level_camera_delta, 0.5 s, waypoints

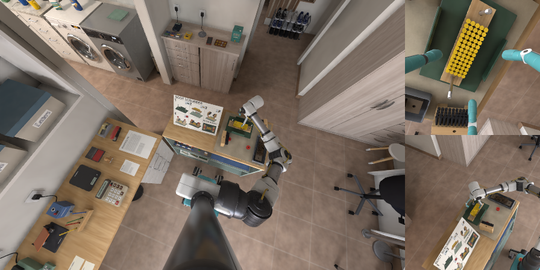R 356 1035 539, 4 99 10, 42 -11 90, 104, tips 0 -59 200, 50 29 199, -51 29 200. Base. Camera 1185, 0 93 36, 100 0 0

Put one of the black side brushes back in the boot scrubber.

R620482461556585528499t500499500i500500500m499500500 B500500500
